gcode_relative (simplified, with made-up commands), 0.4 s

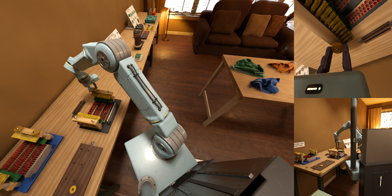R 586 278 941, 0 0 -100, -38 93 0, 27. Camera 4 150 1465, 52 -28 -81, -47 -88 0

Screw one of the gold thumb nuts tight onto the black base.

G91 G1 X9.9 Y-1.7 Z-0.2 A0.0 B0.0 C-49.6 S0.9
